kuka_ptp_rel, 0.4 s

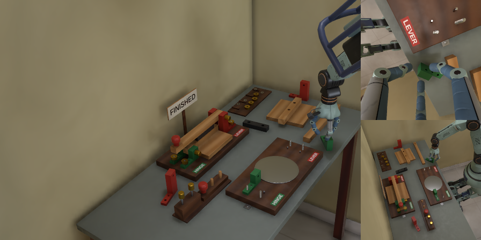R joints 16 8 118 5 44 18, 368 -103 97, 0 1 -100, 80 -60 0, 42, tips 0 -29 146, 25 15 146, -26 15 146. Torso joints 181. Base. Camera -598 1171 1150, 73 -45 -52, -57 -82 -9

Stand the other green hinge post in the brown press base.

PTP_REL {A1 3.74, A2 2.97, A3 -0.22, A4 1.19, A5 -2.47, A6 -6.02}
GRIP(42.2)
